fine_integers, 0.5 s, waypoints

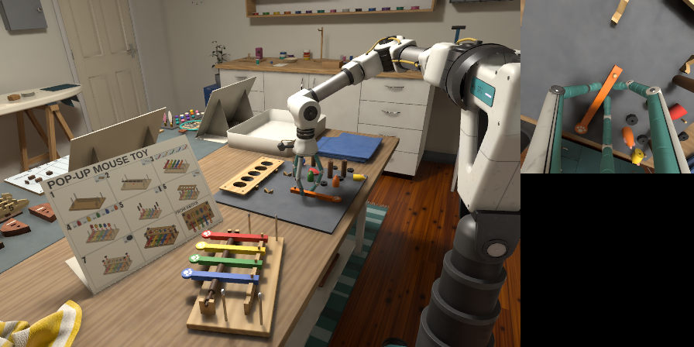R 429 -376 24, 0 -1 -100, -29 -96 1, 25, tips 0 -19 200, 16 9 200, -16 9 200. Base. Camera 313 690 612, 23 -87 -44, -97 -23 -4
42922,-37644,2425,31019,-4548,-52,2458,0,-1928,19955,1591,932,19969,-1571,947,20002,0,0,0

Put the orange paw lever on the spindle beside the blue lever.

42926,-37656,2205,31039,-4643,0,1491,0,-1788,19892,1432,774,19982,-583,371,19959,6,-8,2
